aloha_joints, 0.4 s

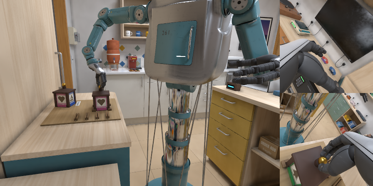R joints -10 97 -44 101 -32 41 56, 208 -435 157, 1 0 -100, 10 99 0, 17, tips 13 30 124, 24 61 125, 7 63 125. L joints -23 14 40 121 94 -68 28, 327 307 326, 29 -95 -15, -94 -31 16, 96, tips 15 12 123, 21 -106 124, 4 -106 125. Torso joints 528. Base. Camera 834 395 375, -75 -62 -25, -64 77 1
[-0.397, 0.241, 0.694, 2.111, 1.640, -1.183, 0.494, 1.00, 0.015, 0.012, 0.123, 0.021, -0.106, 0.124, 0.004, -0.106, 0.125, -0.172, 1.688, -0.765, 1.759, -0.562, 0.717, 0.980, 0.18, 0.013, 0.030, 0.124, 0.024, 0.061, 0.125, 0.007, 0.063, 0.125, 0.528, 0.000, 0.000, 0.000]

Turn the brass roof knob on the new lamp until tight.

[-0.397, 0.241, 0.695, 2.112, 1.640, -1.183, 0.494, 1.00, 0.015, 0.012, 0.123, 0.021, -0.106, 0.124, 0.004, -0.106, 0.125, -0.104, 1.499, -0.564, 1.689, -1.066, 1.158, 0.979, 0.26, 0.012, 0.026, 0.124, 0.024, 0.066, 0.125, 0.007, 0.068, 0.125, 0.528, 0.000, 0.000, 0.000]
